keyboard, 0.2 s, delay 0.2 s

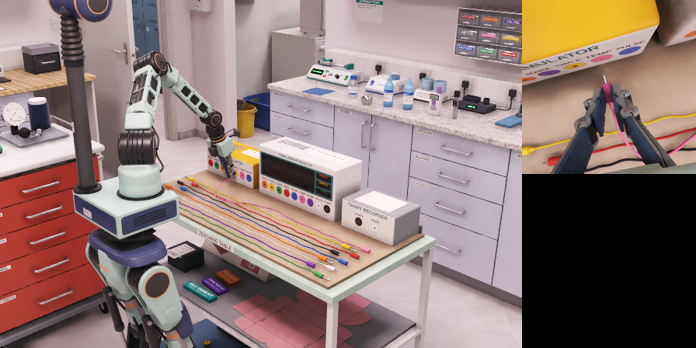R -126 963 2449, 24 94 24, 69 1 -73, 12. Base. Camera 1036, 0 36 93, 100 0 0

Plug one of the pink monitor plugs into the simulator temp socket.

> d4 w2 x12
